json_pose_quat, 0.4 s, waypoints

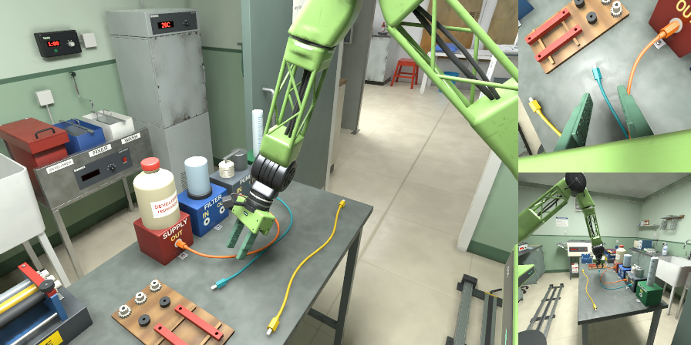R 761 222 74, 19 48 -86, 93 -36 0, 42. Base. Camera 343 695 662, 50 -71 -49, -82 -57 -2
{"arm": {"position": [0.761, 0.222, 0.074], "rotation": [0.150, -0.795, -0.544, -0.223], "gripper": 0.042}, "base": [0.000, 0.000, 0.000]}

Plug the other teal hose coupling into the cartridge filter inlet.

{"arm": {"position": [0.754, 0.240, 0.074], "rotation": [0.160, -0.777, -0.567, -0.221]}, "base": [0.000, 0.001, 0.000]}
